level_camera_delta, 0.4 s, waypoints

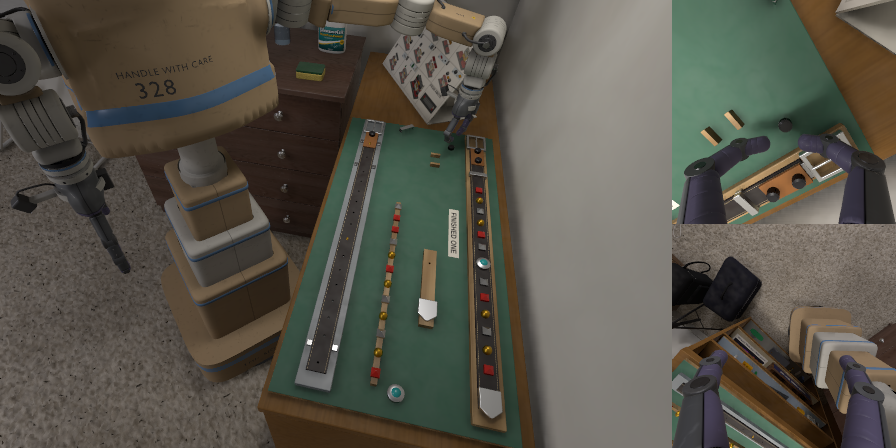R -366 543 423, 1 100 0, -54 0 84, 126, tips 0 -74 146, 0 74 147. L 390 704 957, -1 100 0, 70 1 72, 28, tips 0 23 130, 0 -22 131. Base. Camera 757, 3 76 65, 100 -4 0

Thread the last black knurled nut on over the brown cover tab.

R500500501i500500500 L501500500500494499500t500500500i500499500 B500500500
